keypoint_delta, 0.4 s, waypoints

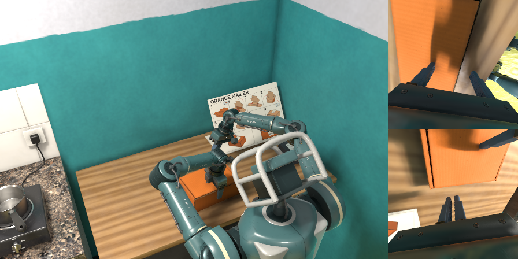R 56 1112 1358, -38 92 -10, -67 -35 -66, 8. L 48 1161 1172, -8 98 17, 46 18 -87, 84. Base. Camera 1252, -2 58 81, 100 3 0

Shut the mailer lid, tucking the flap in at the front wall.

R578486455524501561524515539 L500510501498499502502501494 B500500500
